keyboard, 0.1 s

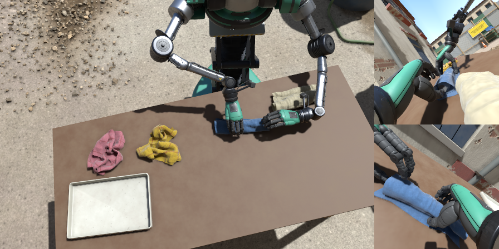R 152 1329 599, 13 96 -24, 8 -25 -96, 62, tips 15 9 125, 21 85 125, 4 86 125, -13 86 122, -27 88 109. L 283 1308 606, -77 63 -11, 62 78 9, 40, tips 15 -20 124, 21 -74 125, 4 -74 125, -13 -75 122, -28 -77 109. Base. Camera 2154, -6 91 42, 100 7 0

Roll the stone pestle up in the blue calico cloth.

L> a2
